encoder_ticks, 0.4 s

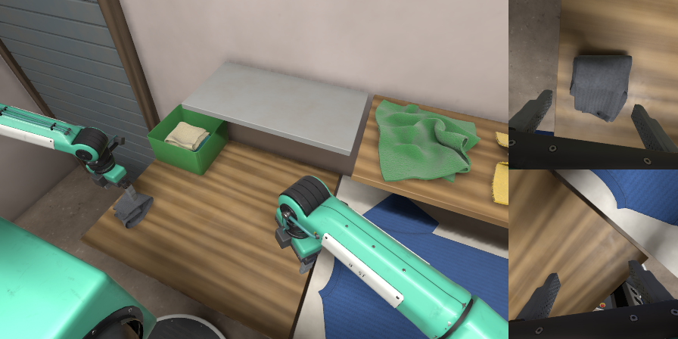R joints 84 70 -91 135 -97 86 -75, 407 -294 200, 2 1 -100, -65 -76 -1, 89. L joints 97 62 -125 127 75 -66 66, 422 292 98, 0 0 -100, -3 -100 0, 103. Torso joints 690. Base. Camera 119 -328 808, 60 27 -75, 41 -91 -1
3005,2847,1010,3579,944,3024,1198,89,3156,2752,630,3497,2898,1302,2797,103,690,0,0,2048

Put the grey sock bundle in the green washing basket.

3005,2847,1010,3579,944,3024,1198,89,3141,2753,627,3500,2879,1309,2830,106,690,0,0,2048
